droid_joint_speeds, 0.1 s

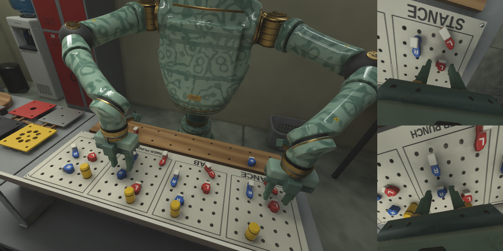R joints 85 26 -104 80 107 -82 81, 513 -138 880, 0 1 -100, 0 100 1, 42. L joints 85 53 -105 90 105 -79 62, 484 327 880, 1 0 -100, 1 100 0, 42. Torso joints 371. Base. Camera 853 128 1326, -80 -16 -58, -25 96 8

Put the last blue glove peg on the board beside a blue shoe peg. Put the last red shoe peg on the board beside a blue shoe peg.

[0.16, 0.54, -0.16, 1.14, -0.23, 0.00, 0.63, 0.61, 0.10, 0.31, -0.08, 0.84, -0.20, -0.11, 0.59, 0.61, 0.000, 0.000, 0.000, 0.00]
